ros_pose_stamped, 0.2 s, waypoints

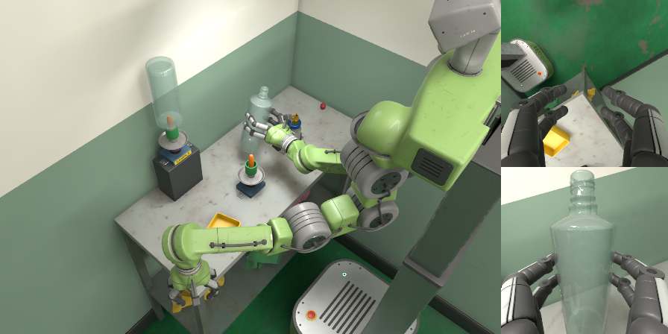R 581 1 185, 99 -16 -1, -16 -95 -26, 73, tips 18 -44 146, 18 44 146, -18 44 146, -18 -44 146. L 298 571 131, 0 0 -100, 56 83 0, 53, tips 18 35 146, 18 -34 146, -18 -34 146, -18 34 146. Base. Camera -117 832 1178, 43 -49 -76, -75 -67 1
right_pose: {position: {x: 0.5812, y: 0.0013, z: 0.1846}, orientation: {x: -0.693, y: 0.151, z: -0.704, w: 0.035}}
right_gripper: {position: 0.0726}
right_thumb: {thumb_x: 0.0184, thumb_y: -0.0445, thumb_z: 0.1465}
right_index: {index_x: 0.0184, index_y: 0.0441, index_z: 0.1461}
right_middle: {middle_x: -0.0184, middle_y: 0.0436, middle_z: 0.1462}
right_ring: {ring_x: -0.0184, ring_y: -0.0442, ring_z: 0.1462}
left_pose: {position: {x: 0.2978, y: 0.5712, z: 0.1309}, orientation: {x: -0.293, y: -0.956, z: 0.000, w: 0.001}}
left_gripper: {position: 0.0530}
left_thumb: {thumb_x: 0.0183, thumb_y: 0.0346, thumb_z: 0.1461}
left_index: {index_x: 0.0184, index_y: -0.0344, index_z: 0.1462}
left_middle: {middle_x: -0.0184, middle_y: -0.0341, middle_z: 0.1464}
left_ring: {ring_x: -0.0184, ring_y: 0.0345, ring_z: 0.1464}
base: {forward: 0.0000, left: 0.0000, turn_left: 0.000}

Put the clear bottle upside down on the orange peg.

right_pose: {position: {x: 0.5741, y: 0.0117, z: 0.2041}, orientation: {x: -0.663, y: 0.249, z: -0.690, w: 0.150}}
right_gripper: {position: 0.0577}
right_thumb: {thumb_x: 0.0185, thumb_y: -0.0281, thumb_z: 0.1448}
right_index: {index_x: 0.0184, index_y: 0.0191, index_z: 0.1422}
right_middle: {middle_x: -0.0184, middle_y: 0.0185, middle_z: 0.1423}
right_ring: {ring_x: -0.0184, ring_y: -0.0187, ring_z: 0.1423}
left_pose: {position: {x: 0.2974, y: 0.5713, z: 0.1308}, orientation: {x: -0.293, y: -0.956, z: 0.000, w: 0.001}}
left_gripper: {position: 0.0537}
left_thumb: {thumb_x: 0.0184, thumb_y: 0.0350, thumb_z: 0.1461}
left_index: {index_x: 0.0184, index_y: -0.0343, index_z: 0.1462}
left_middle: {middle_x: -0.0184, middle_y: -0.0345, middle_z: 0.1464}
left_ring: {ring_x: -0.0184, ring_y: 0.0343, ring_z: 0.1464}
base: {forward: -0.0001, left: -0.0001, turn_left: 0.000}
